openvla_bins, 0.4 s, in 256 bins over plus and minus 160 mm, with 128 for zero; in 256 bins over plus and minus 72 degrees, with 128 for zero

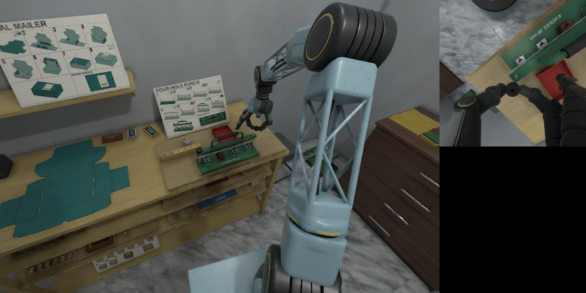R 192 -103 1024, 0 70 72, -95 -21 21, 22, tips 0 -24 176, 30 95 177, 0 22 178, -30 95 177. Camera 1635, 0 -70 -71

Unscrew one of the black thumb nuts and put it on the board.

142 127 146 128 147 147 12 128 128 128 128 128 128 128 128 128 128 128 128
